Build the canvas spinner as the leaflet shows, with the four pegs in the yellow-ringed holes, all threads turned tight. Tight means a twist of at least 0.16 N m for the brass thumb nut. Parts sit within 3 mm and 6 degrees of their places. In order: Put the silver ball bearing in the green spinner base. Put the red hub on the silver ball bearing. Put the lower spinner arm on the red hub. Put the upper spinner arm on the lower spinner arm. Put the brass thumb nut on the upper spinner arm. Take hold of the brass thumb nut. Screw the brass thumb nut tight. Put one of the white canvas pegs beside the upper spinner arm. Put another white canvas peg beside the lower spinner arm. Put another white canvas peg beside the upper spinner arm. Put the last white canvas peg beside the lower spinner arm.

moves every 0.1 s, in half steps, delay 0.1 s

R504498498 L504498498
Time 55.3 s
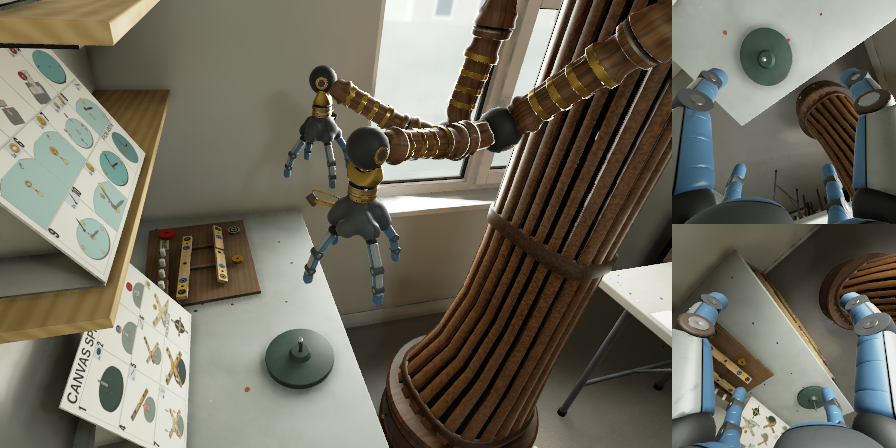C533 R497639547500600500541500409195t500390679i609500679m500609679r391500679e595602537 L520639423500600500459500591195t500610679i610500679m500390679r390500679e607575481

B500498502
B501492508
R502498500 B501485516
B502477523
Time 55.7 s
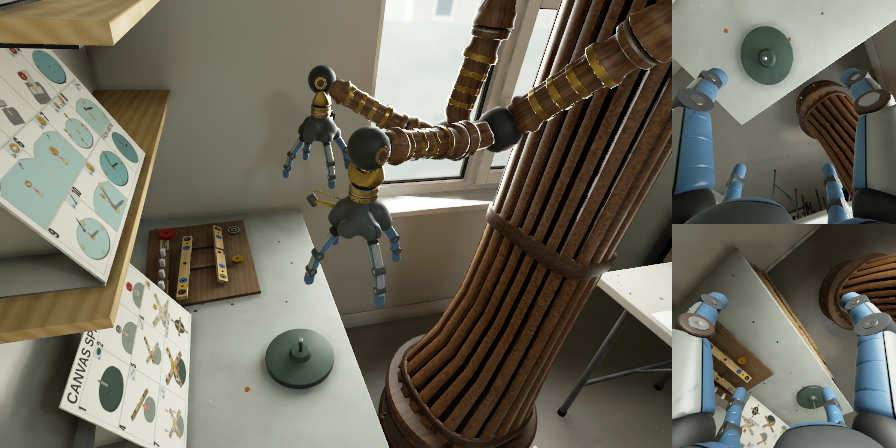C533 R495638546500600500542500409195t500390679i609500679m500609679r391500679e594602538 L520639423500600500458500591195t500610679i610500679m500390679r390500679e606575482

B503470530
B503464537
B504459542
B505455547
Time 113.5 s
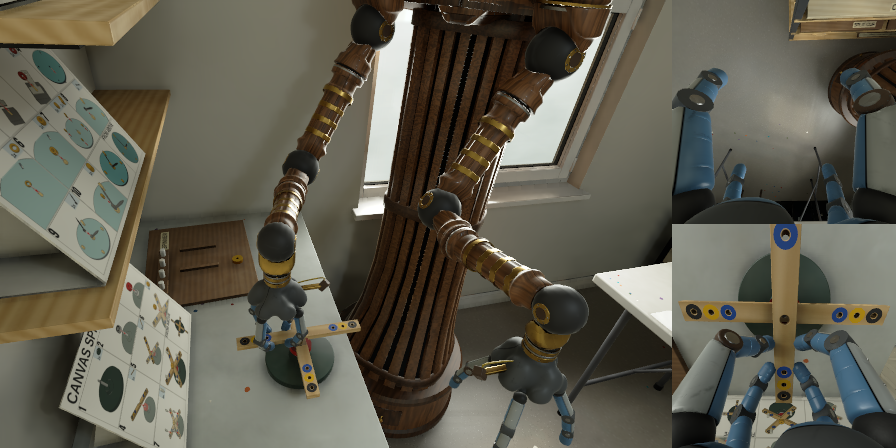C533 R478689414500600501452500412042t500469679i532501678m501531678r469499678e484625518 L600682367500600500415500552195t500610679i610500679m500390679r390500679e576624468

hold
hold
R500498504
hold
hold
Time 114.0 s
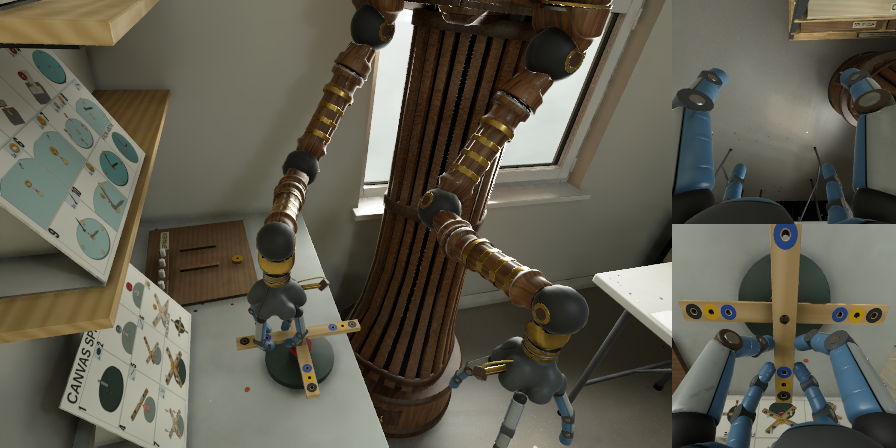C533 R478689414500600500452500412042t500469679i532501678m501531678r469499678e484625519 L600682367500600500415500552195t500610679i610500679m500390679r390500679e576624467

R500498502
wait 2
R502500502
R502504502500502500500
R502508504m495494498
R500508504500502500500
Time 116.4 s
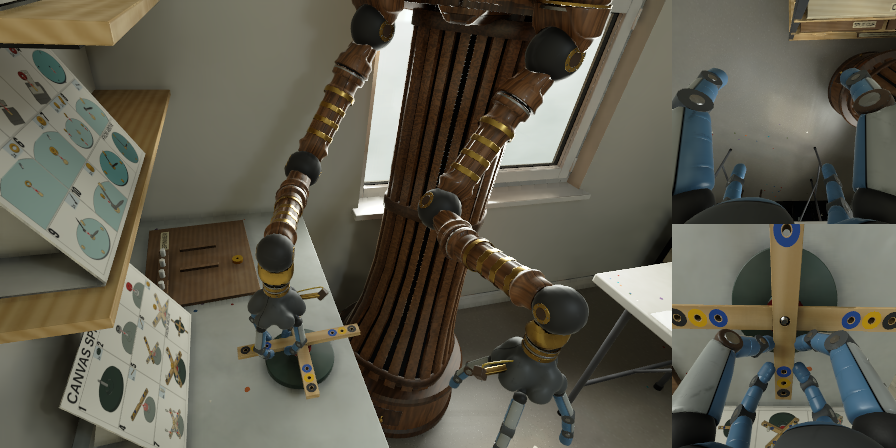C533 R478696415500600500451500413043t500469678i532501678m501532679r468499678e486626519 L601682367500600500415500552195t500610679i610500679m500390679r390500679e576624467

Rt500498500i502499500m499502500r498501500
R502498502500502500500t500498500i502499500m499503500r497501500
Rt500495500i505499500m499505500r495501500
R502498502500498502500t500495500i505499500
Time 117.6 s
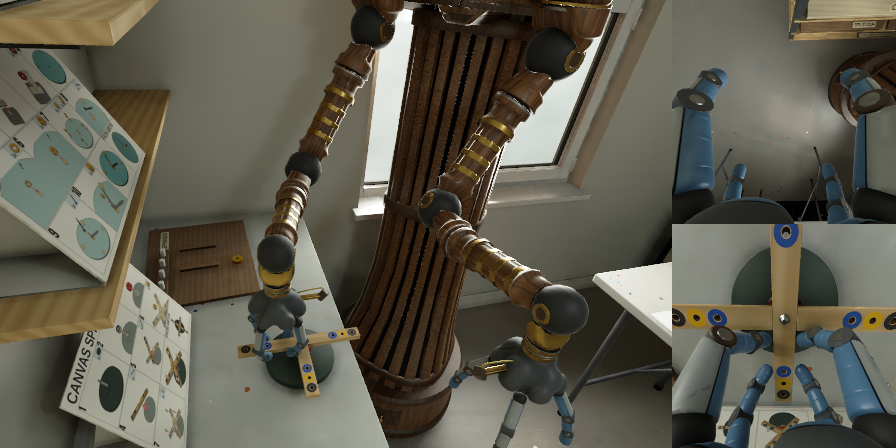C533 R478697415500600500451500413057t500462678i538500679m500538679r462500679e486626519 L600682367500600500415500552195t500610679i610500679m500390679r390500679e576624467

R500498502500496500500
R502498502500496500500
R502496502
R500492502
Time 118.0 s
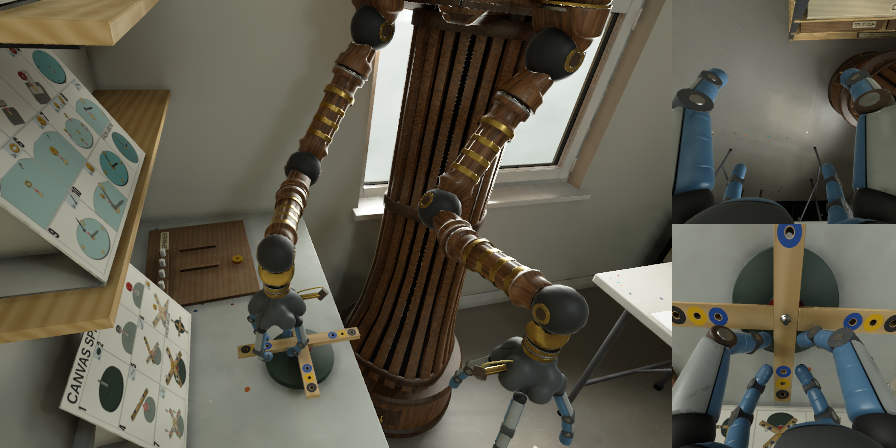C533 R478697415500600501453500412057t500462678i538500679m500538679r462500679e486626519 L600682367500600500415500552195t500610679i610500679m500390679r390500679e576624467

R500480502
R502468502e486492497
R497460510500496500500e484492501
R490458521500492500500
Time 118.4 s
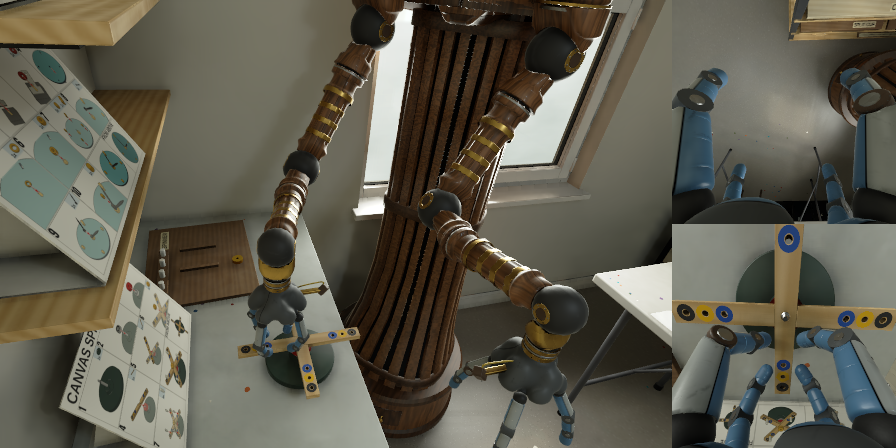C533 R478692415500600500453500412057t500462678i538500679m500538679r462500679e484626519 L601682367500600500415500552195t500610679i610500679m500390679r390500679e576624467

R480466547500484498500
R468478572500476500500
R459490587500472500500
R459496595502470500500
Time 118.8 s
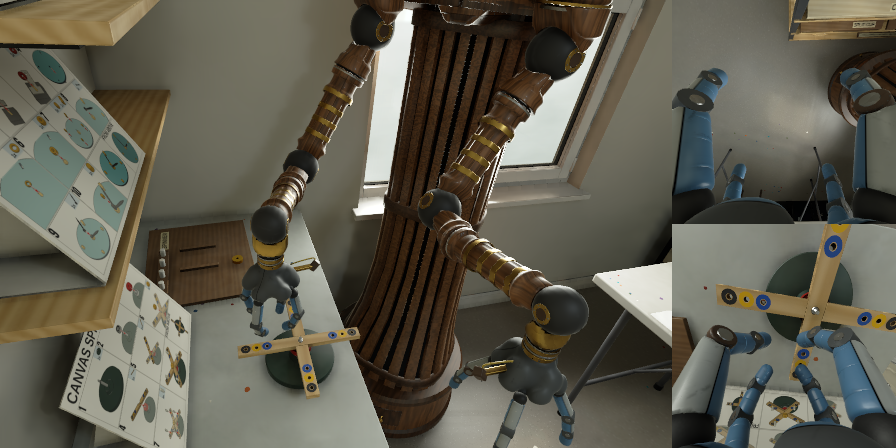C533 R472685426500600499466499406057t500462678i538500679m500538679r462500679e484629528 L600682367500600500415500552195t500610679i610500679m500390679r390500679e576624467

R457500597504470500500e505520569
R457502595504470500500e507518567
R459500593502470500500
R459500591502470500500
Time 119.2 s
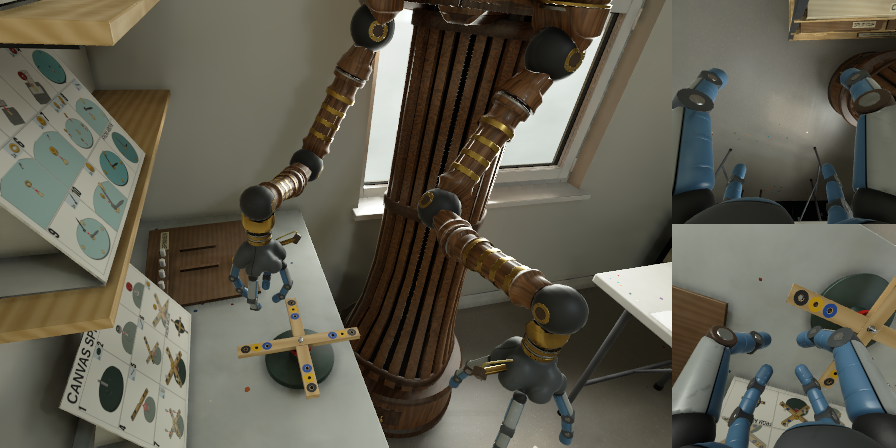C533 R462685447500600499489499401057t500462678i538500679m500538679r462500679e487635545 L600682367500600500415500552195t500610679i610500679m500390679r390500679e576624467

R461500589504470500500
R461502589504472500500e548518534
R459502591504472500500
R461500591504472500500
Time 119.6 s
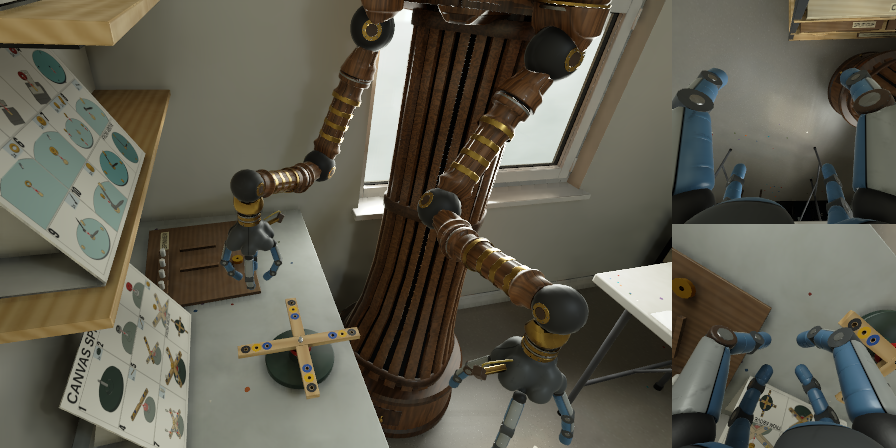C533 R453685467500600499512499401057t500462678i538500679m500538679r462500679e497640557 L600681367500600500415500552195t500610679i610500679m500390679r390500679e576624467

R461500591502472500500
R461502591502470500500
R461504593504470502500
R459506593504470502500
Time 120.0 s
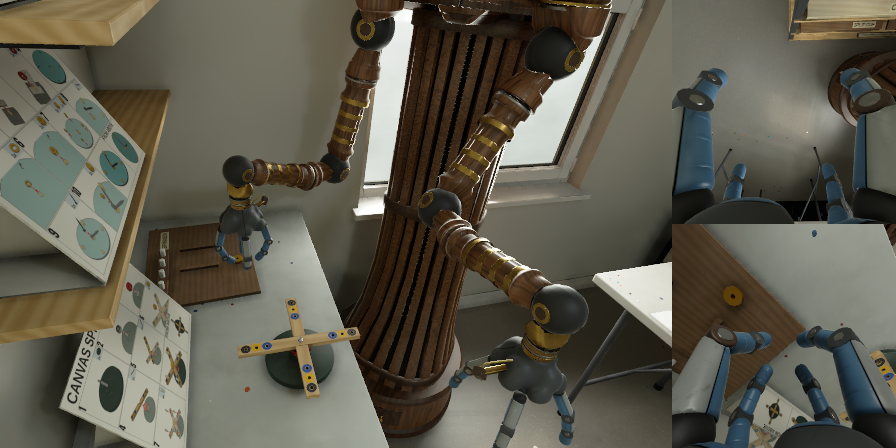C533 R444685486500600499534499406057t500462678i538500679m500538679r462500679e510643561 L600682367500600500415500552195t500610679i610500679m500390679r390500679e576624467

R459514591502470500500e541506483
R461524589502470500500
R470536574504474502500
R478544556504478502500
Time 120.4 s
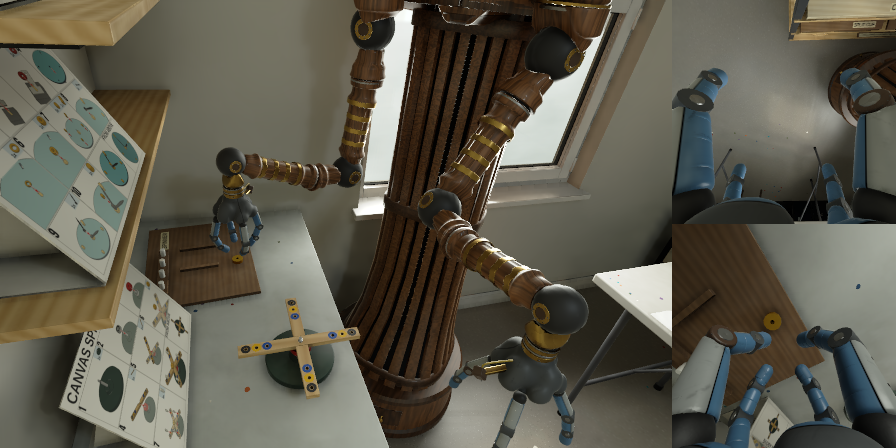C533 R435689506501600499554498416057t500461678i538500679m500538679r462500679e521645558 L600682367500600500415500552195t500610679i610500679m500390679r390500679e576624467

R487540533502484502500
R495530516502490502500
R502516506502494502500
hold
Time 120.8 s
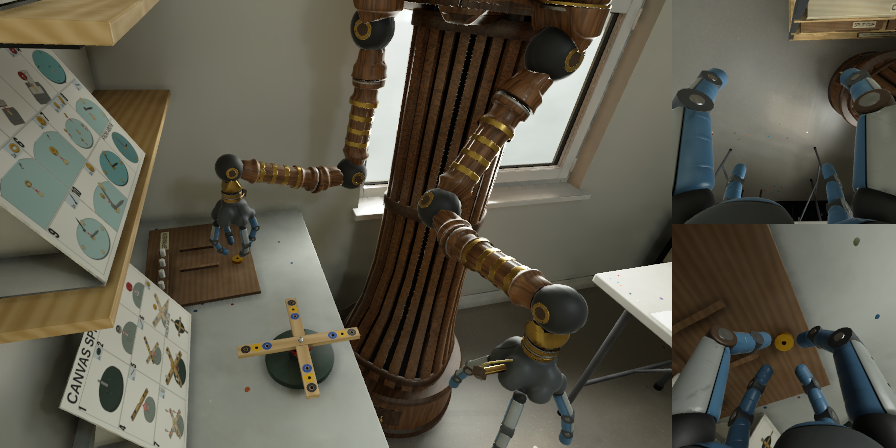C533 R432697512500600500563499422057t500461678i538500679m500538679r462500679e525645556 L600682367500600500415500552195t500610679i610500679m500390679r390500679e576624467

hold
R502500500
hold
R502506500
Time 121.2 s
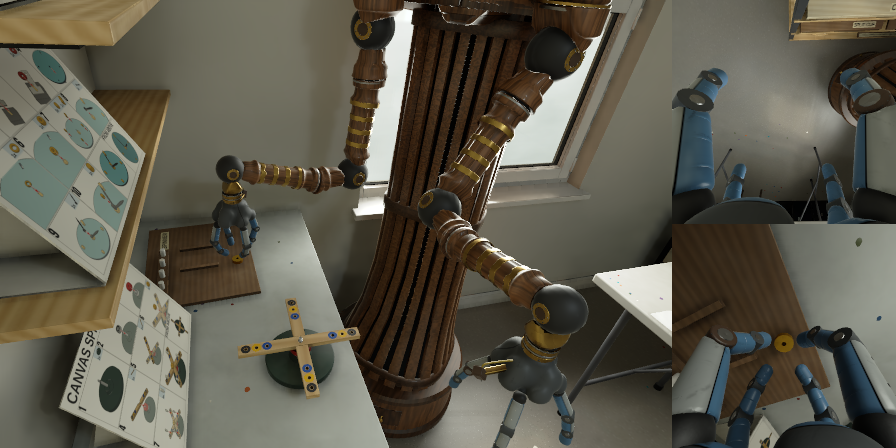C533 R432698512500600500563500423057t500461678i538500679m500538679r462500679e526645555 L600682367500600500415500552195t500610679i610500679m500390679r390500679e576624467

R502516500
R502530500
R500540500
R500538502
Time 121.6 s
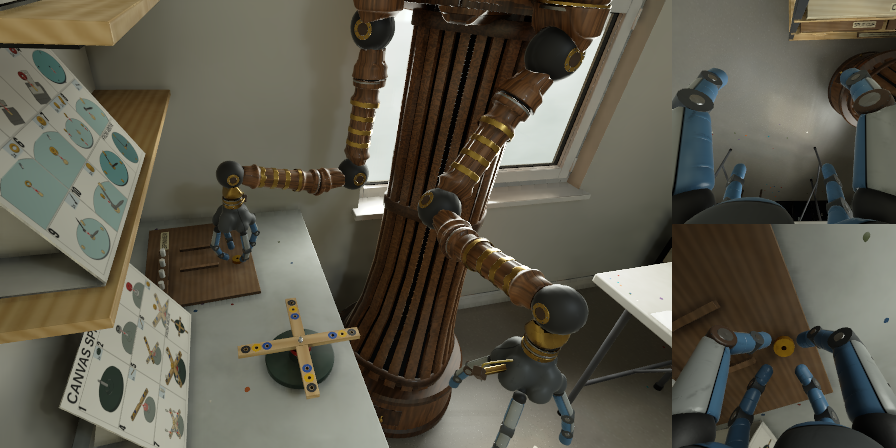C533 R432703512500600500563500423057t500461678i538500679m500538679r462500679e526645555 L600682367500600500415500552195t500610679i610500679m500390679r390500679e576624467

R502524502
R502512500
hold
hold
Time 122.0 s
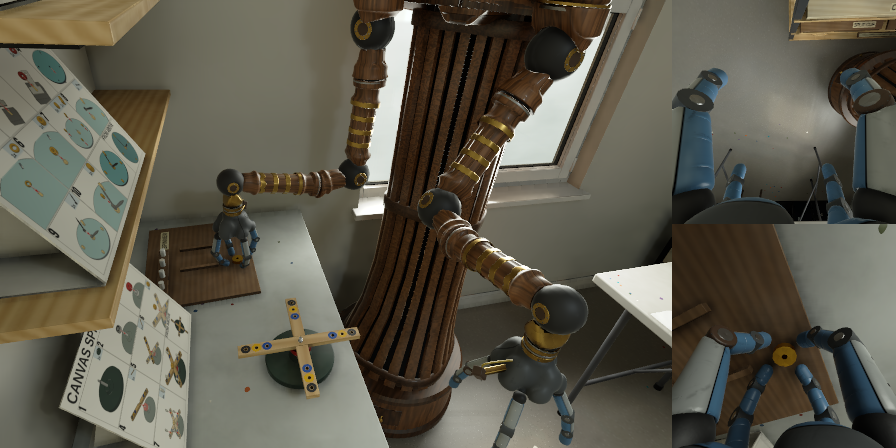C533 R432708511500600500563500423057t500461678i538500679m500538679r462500679e527645555 L600682367500600500415500552195t500610679i610500679m500390679r390500679e576624467

R502498502500500500500
hold
Rt500502501i496500500m500496500r503500501
R502498500500498500500t500504501i494500500m500495500r504500501
Rt500505500i494500500m500495500r505500500
Rt500506500i494500500m500494500r506500500
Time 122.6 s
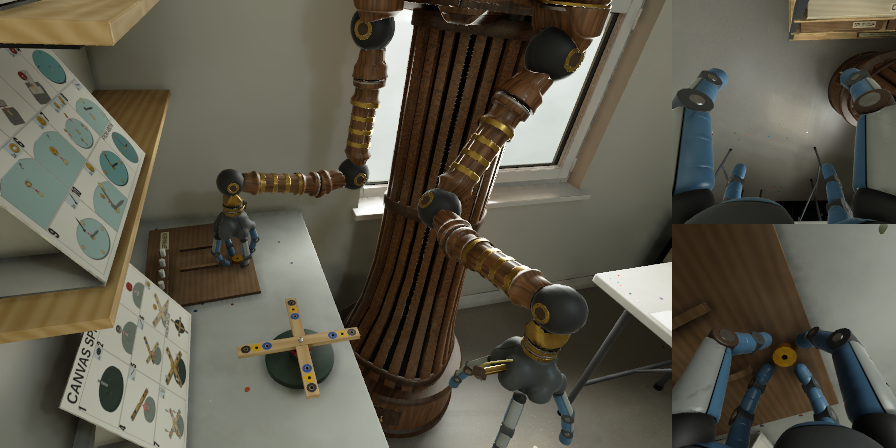C533 R432708511500600500564500423052t500463679i535500679m500535679r464500679e527645555 L600682367500600500415500552195t500610679i610500679m500390679r390500679e576624467

R502498502500502500500t500506500i494500500m500494500r506500500
R502498502500504500500t500505500i494500500m500494500r506500500
Rt500506500i494500500m500494500r506500500
Rt500506500i494500500m500494500r506500500
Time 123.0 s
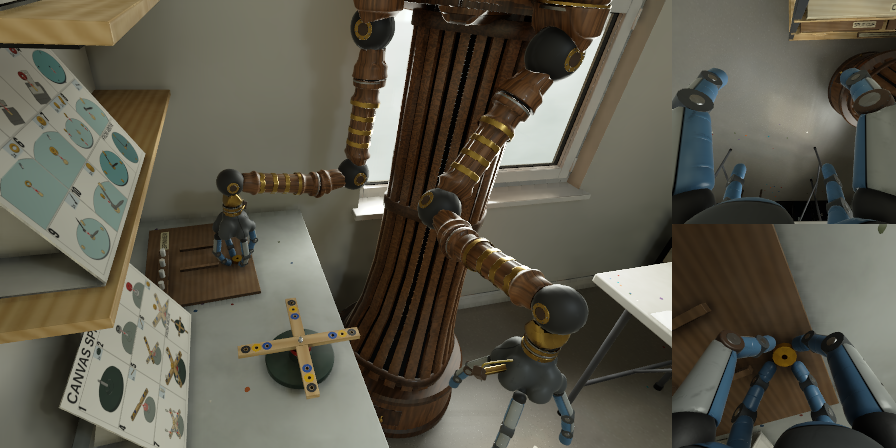C533 R432708511500600500563500422039t500471679i528500680m500529679r471500679e527645555 L600682367500600500415500552195t500610679i610500679m500390679r390500679e576624467

R502498502500498500500t500505500i499500499m500494500r506500500
R502498500500496500500t500501499i497500498m500498499r502500499
R502500500t500505497i491500496m500492496r508500496
R502500502500498500500t500508495i486500494m500488493r512501493
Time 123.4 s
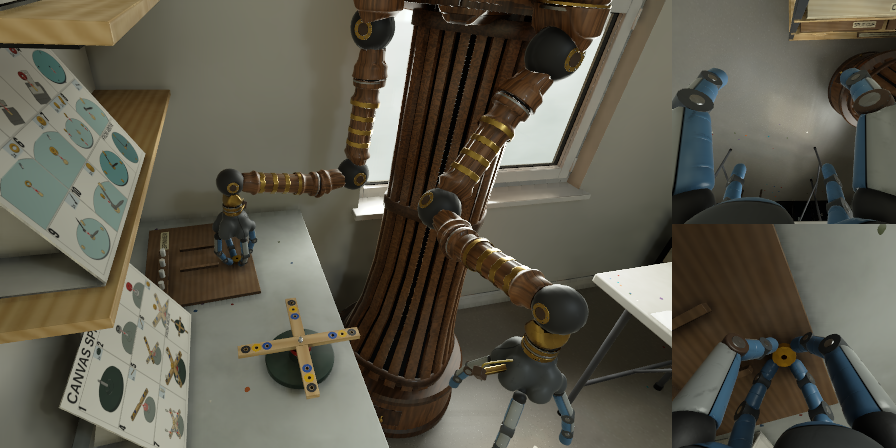C533 R432708511500600500564500423031t500474680i527500680m500525680r475499680e526645555 L600682367500600500415500552195t500610679i610500679m500390679r390500679e576624467

Rt500508496
hold
Ri488499495
R504494500m501489495
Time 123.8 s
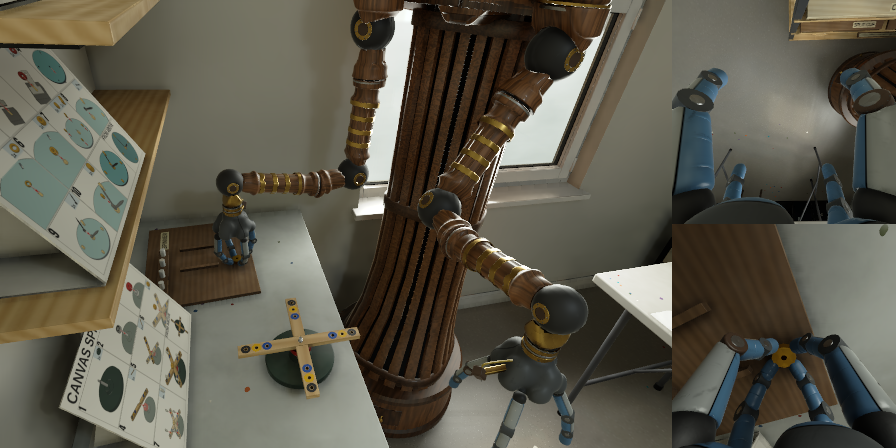C533 R432708512500600500564500424029t500475678i525501679m500524679r476499679e526645555 L600682367500600500415500552195t500610679i610500679m500390679r390500679e576624467

R504480500
R502462500500498502500
R502438498500492502500
R511422489500486500500
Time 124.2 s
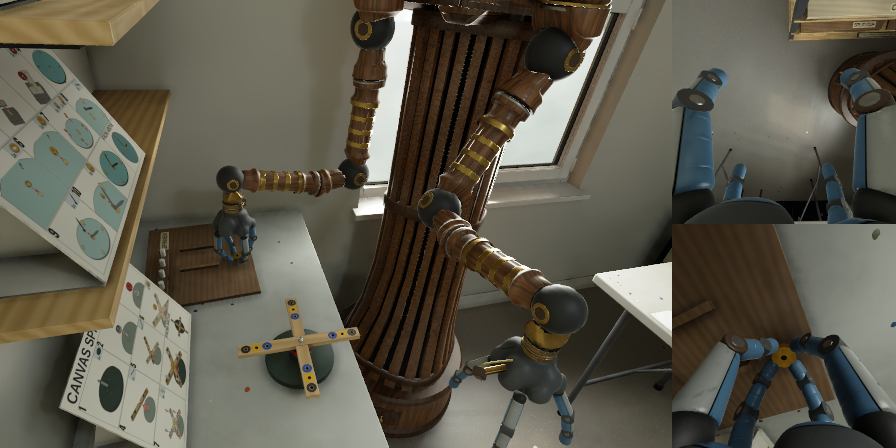C533 R432704511499600500565500424029t500475678i525500679m500524679r476499679e527645555 L600682367500600500415500552195t500610679i610500679m500390679r390500679e576624467

R522424470500480498500t500509496i486499493m501487494r513501494
R534436448500474498500i484499492m501485493r514501493
R547458431500470498500t500510495m501485492r515501492
R554476420500468500500r515501493
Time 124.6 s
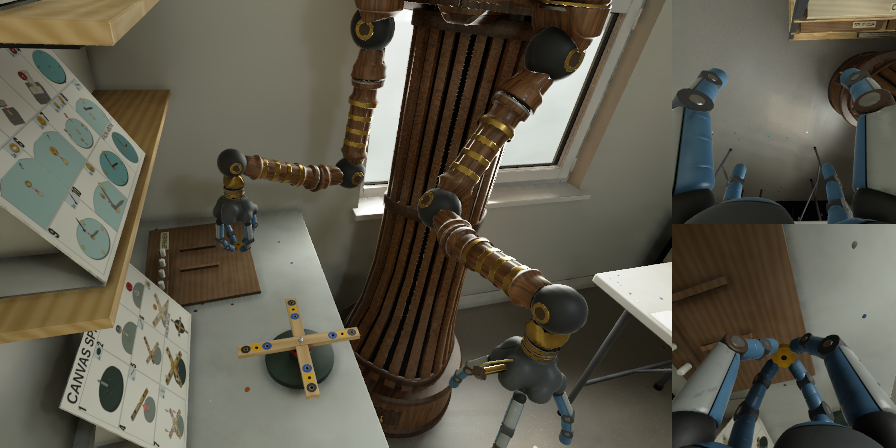C533 R436688505499600500576501434029t500475678i525500679m500524679r476499679e523645557 L600682367500600500415500552195t500610679i610500679m500390679r390500679e576624467

R559488414500468500500i484499492
R559494414498468498500m502485493
R559498416498468498500
R559498416498468500500
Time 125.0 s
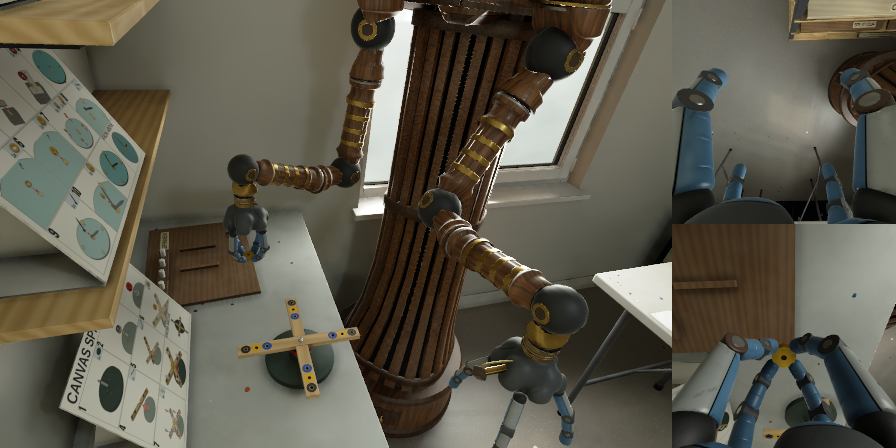C533 R448685486499600501589501455029t500475678i524500679m500524679r476499679e519644557 L600682367500600500415500552195t500610679i610500679m500390679r390500679e576624467

R559500414498470500500e432488499
R557498414498470498500
R557498414498468498500
R557498412496468498500
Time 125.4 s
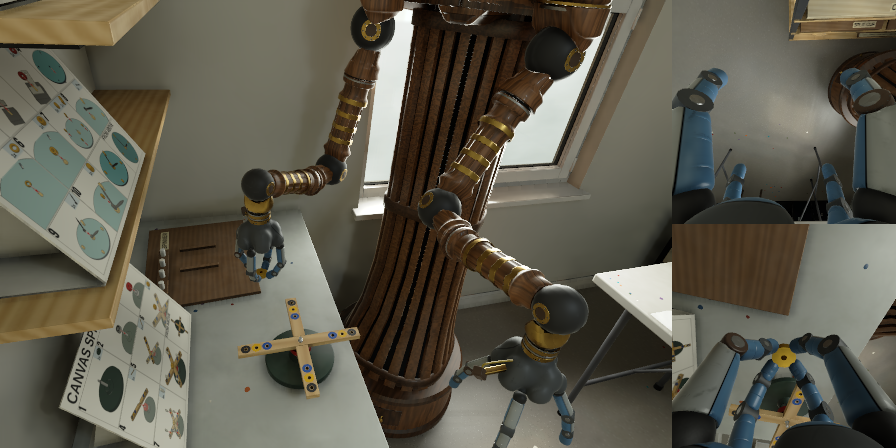C533 R461685466499600501597501478029t500476678i524500679m500524679r476499679e505642556 L600682367500600500415500552195t500610679i610500679m500390679r390500679e576624467

R557498414496468498500
R557498414496468500500
R559498414496470500500
R559498414496470498500
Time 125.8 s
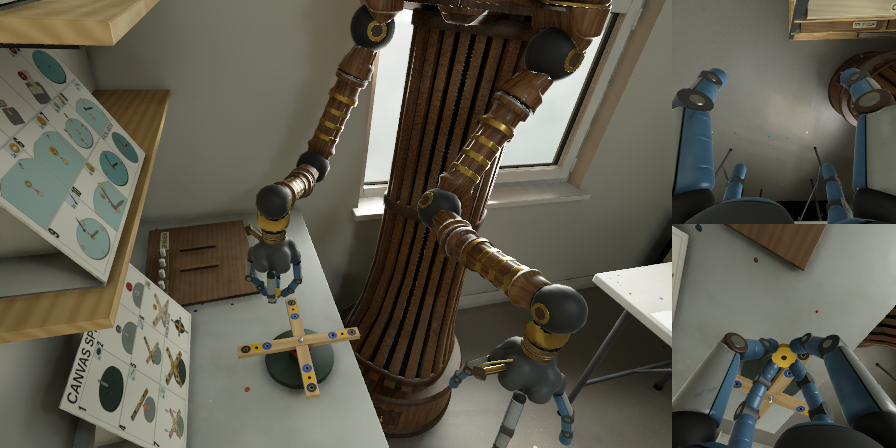C533 R473685447499600501600501503029t500476678i524500679m500524679r476499679e491637547 L600682367500600500415500552195t500610679i610500679m500390679r390500679e576624467

R557498414498468498500
R553500416498470498500
R546504427496476500500
R536506445496480500500
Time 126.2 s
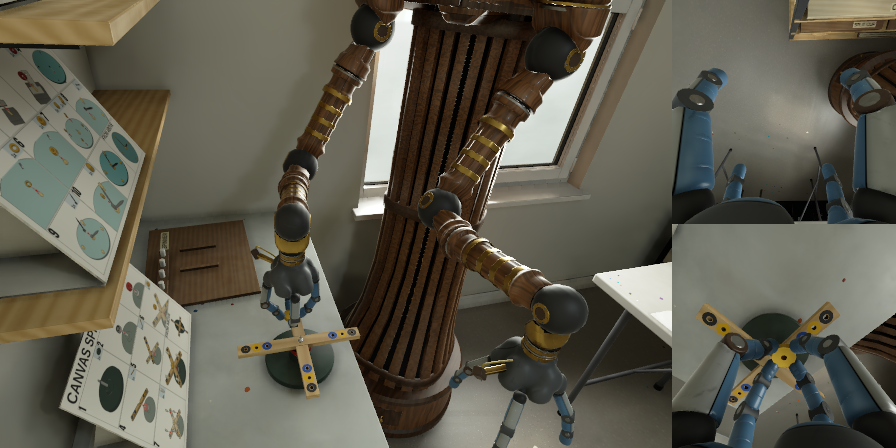C533 R486686427500600502596500526029t500476678i524500679m500524679r476499679e482629530 L600682367500600500415500552195t500610679i610500679m500390679r390500679e576624467

R525508466496486498500
R511508483496492498500
R502504494
hold
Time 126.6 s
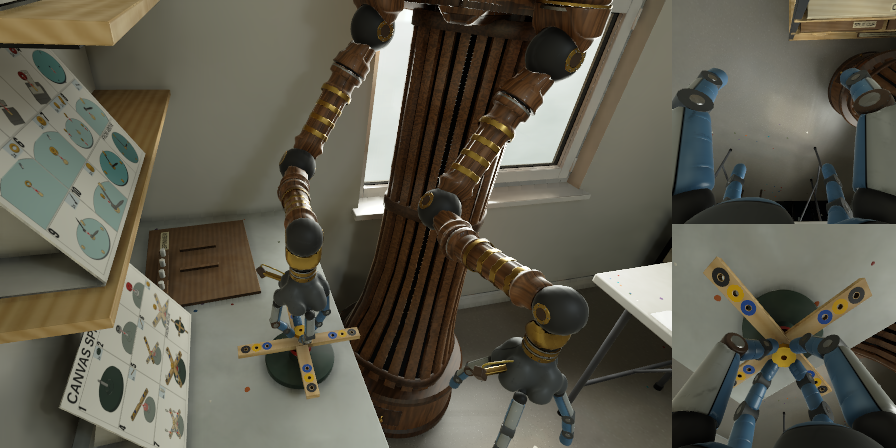C533 R492688418500600501593500537029t500476678i524500679m500524679r476499679e481625522 L601682366500600500415500552195t500610679i610500679m500390679r390500679e576624468

hold
hold
R502502502
R502506500
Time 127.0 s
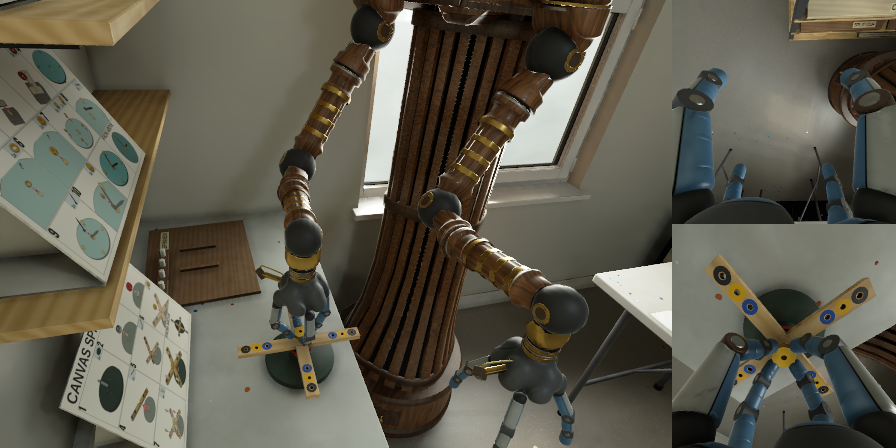C533 R492688418500600500593500537029t500476678i524500679m500524679r476499679e481625522 L600682367500600500415500552195t500610679i610500679m500390679r390500679e576624467

R502508500
R500510502
R502510504
R502498502
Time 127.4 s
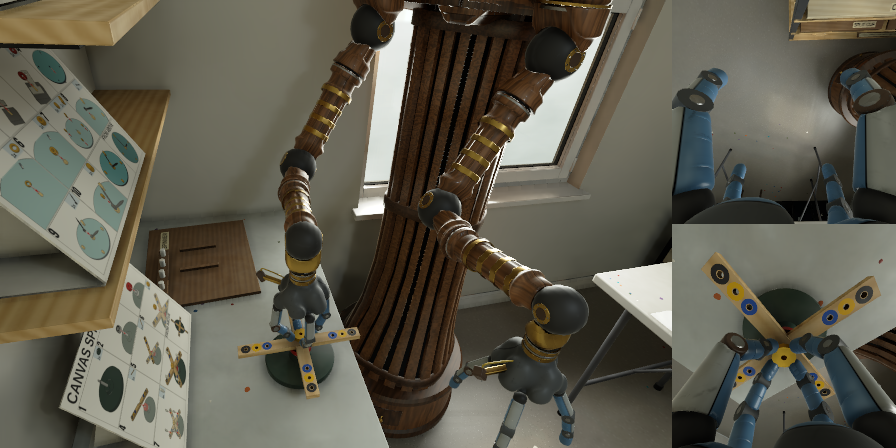C533 R492690418500600500593500537029t500476678i524500679m500524679r476499679e482625522 L601682367500600500415500552195t500610679i610500679m500390679r390500679e576624467

hold
hold
hold
hold
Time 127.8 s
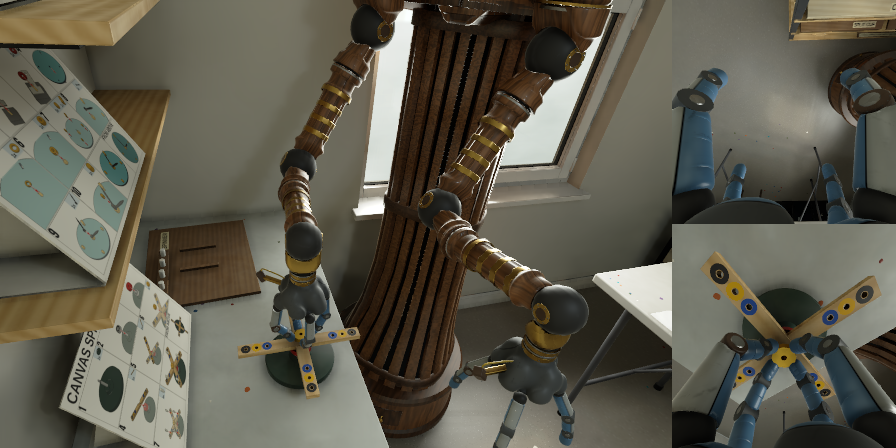C533 R492690418500600500593500537029t500476678i524500679m500524679r476499679e482625522 L600682367500600500415500552195t500610679i610500679m500390679r390500679e576624467

Ri484498492m503485492r515502493
hold
R502496504
R502490504
R500490502
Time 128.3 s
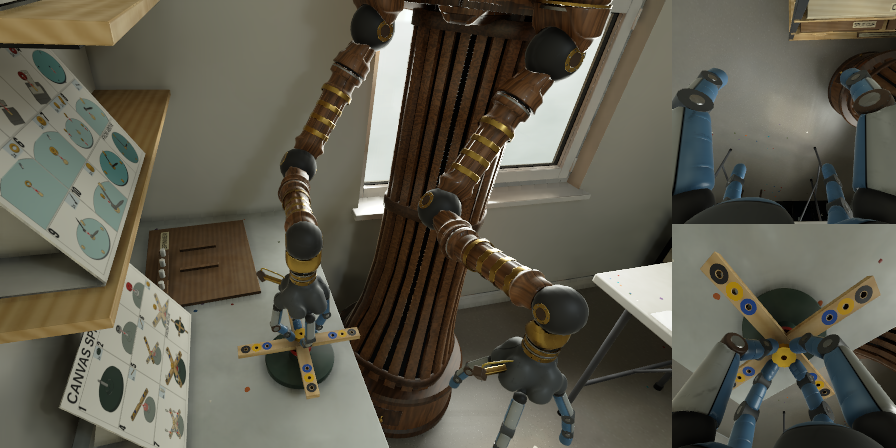C533 R492690418500600500593500537029t500476678i524500679m501524679r476500679e482626522 L600682367500600500415500552195t500610679i610500679m500390679r390500679e576624467

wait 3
R502498502
hold
R504502502
R502506502
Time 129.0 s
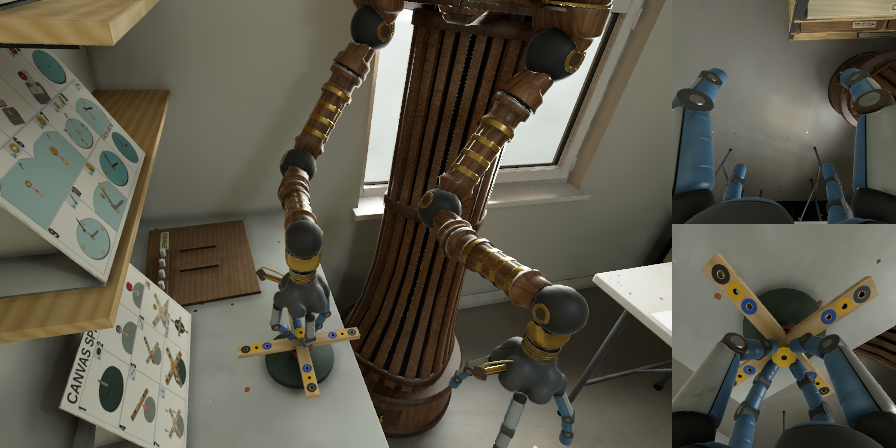C533 R492689418500600500593500537029t500476678i524500679m501524679r476500679e482625522 L600682367500600500415500552195t500610679i610500679m500390679r390500679e576624467

R502510502
R502510502
R500498502
hold
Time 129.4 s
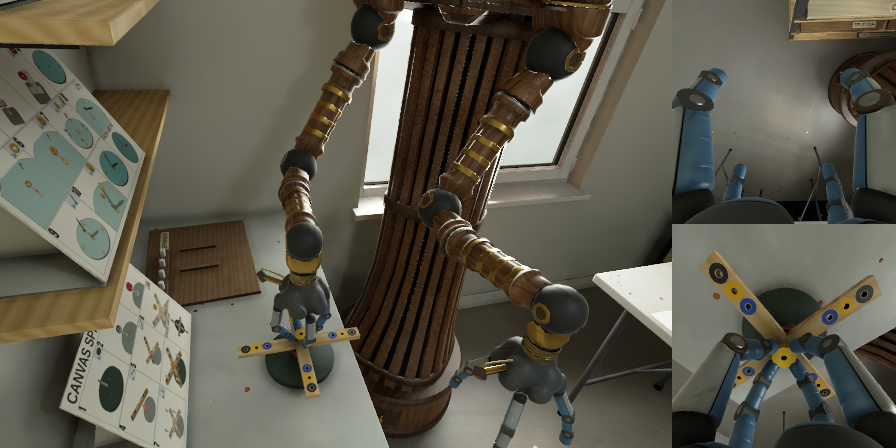C533 R492690418500600500593500537028t500476678i524500679m501524679r476500679e482626522 L601682367500600500415500552195t500610679i610500679m500390679r390500679e576624467

hold
R502498502
hold
hold
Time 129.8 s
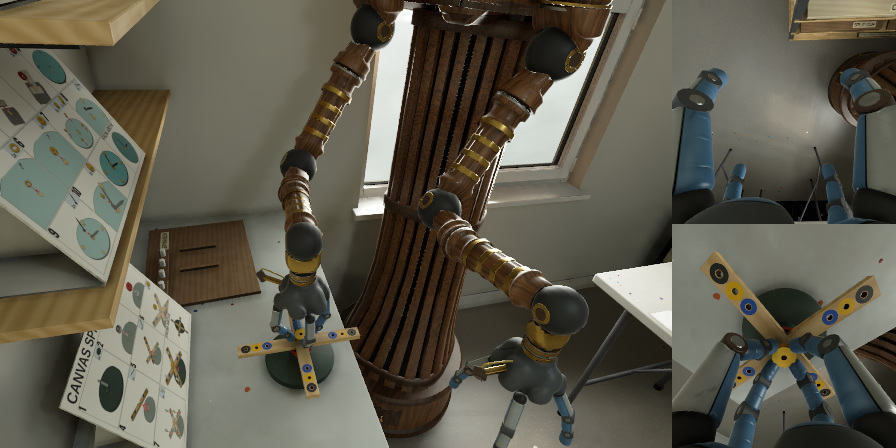C533 R492690418500600500593500537029t500476678i525500679m501524679r476500679e482626522 L600682366500600500415500552195t500610679i610500679m500390679r390500679e576624467

R502494502t500509496i484500492m501485492r514500493
R502490502
hold
hold
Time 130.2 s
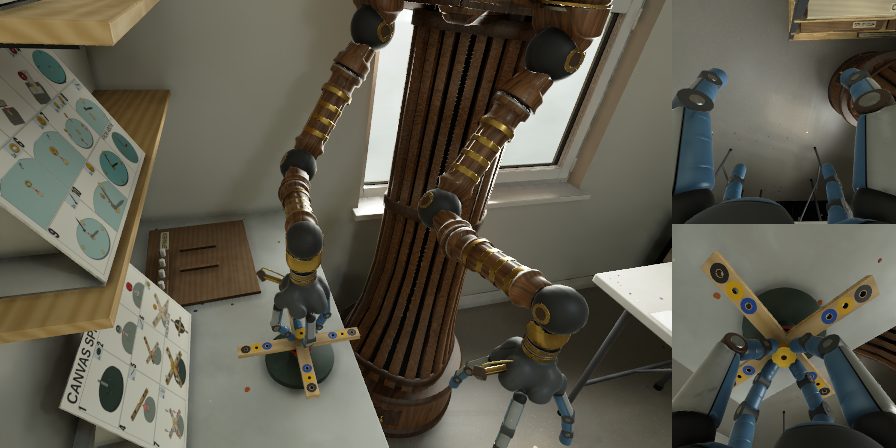C533 R492689418500600500593500537029t500475679i524500679m500524679r476499679e482625522 L600682367500600500415500552195t500610679i610500679m500390679r390500679e576624467

R502496502
hold
hold
R500498502
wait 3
